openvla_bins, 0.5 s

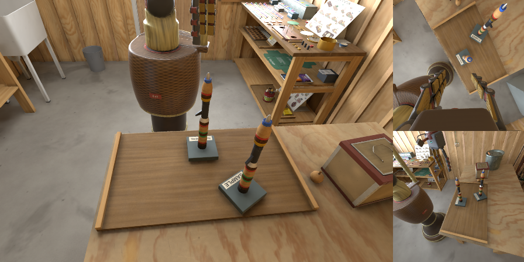R 14 -266 562, 3 74 68, -35 64 -69, 70. Camera 622, 4 -72 -69

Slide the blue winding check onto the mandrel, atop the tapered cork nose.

127 125 130 128 128 128 134
